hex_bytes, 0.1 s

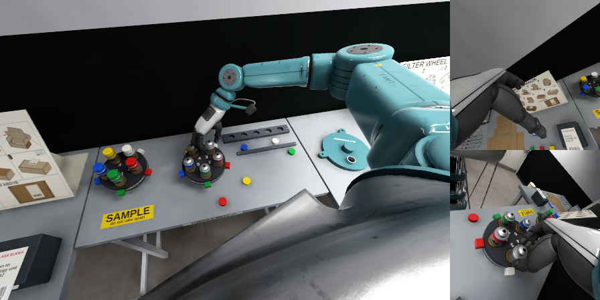R -53 467 372, 1 100 0, -82 1 -57, 38, tips 15 20 125, 24 73 125, 6 73 125. L -509 59 90, 0 100 0, 52 0 -85, 96, tips 15 12 123, 21 -106 124, 4 -106 125. Base. Head -31 54. Camera 588, 0 81 59, 100 0 0

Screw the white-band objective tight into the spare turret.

8037FA7FC8037F65379CC800800800800800800800800800800800800800800800000800800800800800800800800800800800800800800
